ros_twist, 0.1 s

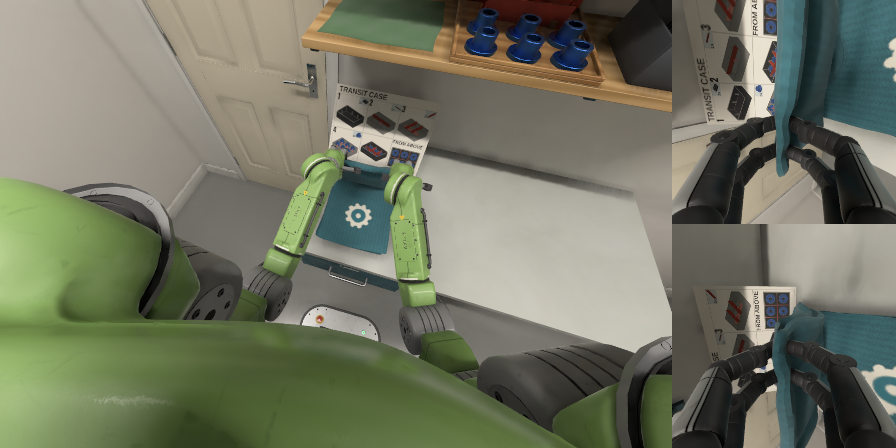R 621 -54 222, 76 0 -65, -65 0 -76, 4, tips 17 -12 145, 18 8 143, -18 9 144, -18 -10 144. L 619 152 223, 76 0 -65, -65 0 -76, 3, tips 19 8 143, 18 -11 145, -18 -11 145, -18 9 144. Base. Camera 93 17 827, 43 12 -90, 27 -96 0

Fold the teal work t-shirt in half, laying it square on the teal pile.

right_twist: {linear: {x: -0.071, y: 0.002, z: -0.069}, angular: {x: -0.01, y: 0.15, z: 0.05}}
right_gripper: {position: 0.000}
right_thumb: {thumb_x: 0.000, thumb_y: 0.000, thumb_z: 0.000}
right_index: {index_x: 0.000, index_y: 0.000, index_z: 0.000}
right_middle: {middle_x: 0.000, middle_y: 0.000, middle_z: 0.000}
right_ring: {ring_x: 0.000, ring_y: 0.000, ring_z: 0.000}
left_twist: {linear: {x: -0.076, y: -0.005, z: -0.066}, angular: {x: 0.00, y: 0.16, z: 0.01}}
left_gripper: {position: 0.000}
left_thumb: {thumb_x: 0.000, thumb_y: 0.000, thumb_z: 0.000}
left_index: {index_x: 0.000, index_y: 0.000, index_z: 0.000}
left_middle: {middle_x: 0.000, middle_y: 0.000, middle_z: 0.000}
left_ring: {ring_x: 0.000, ring_y: 0.000, ring_z: 0.000}
cmd_vel: {linear: {x: 0.000, y: 0.000}, angular: {z: 0.00}}
